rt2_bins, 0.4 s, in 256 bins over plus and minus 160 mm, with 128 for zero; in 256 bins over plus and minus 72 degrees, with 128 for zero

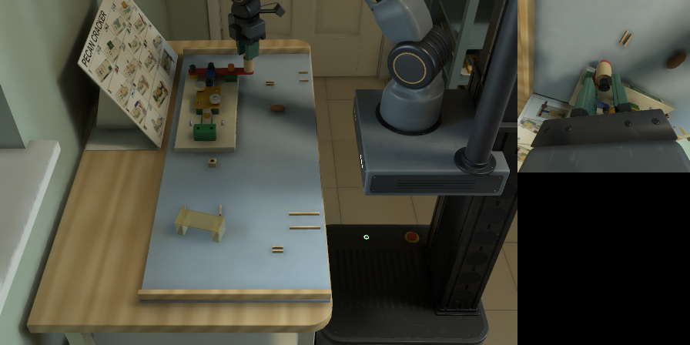R 457 -256 112, -1 0 -100, -65 76 1, 26. Base. Camera 375 1151 1025, 3 -71 -70, -100 -2 -2

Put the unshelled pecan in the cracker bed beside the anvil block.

0 128 128 137 128 128 128 164 128 128 128
